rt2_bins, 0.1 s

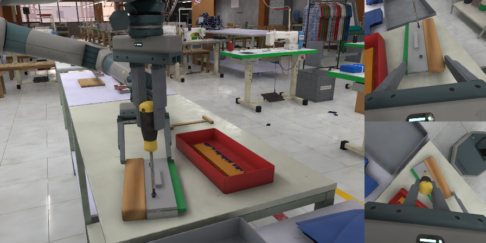R 522 -376 191, 0 0 -100, -64 77 0, 31. L 544 -199 37, -15 -75 -64, -98 20 0, 111. Base. Camera 384 -969 389, 31 90 -31, 94 -33 -2

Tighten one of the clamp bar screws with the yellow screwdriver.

0 128 127 128 128 129 86 255 128 128 128 128 128 128 42 128 128 128
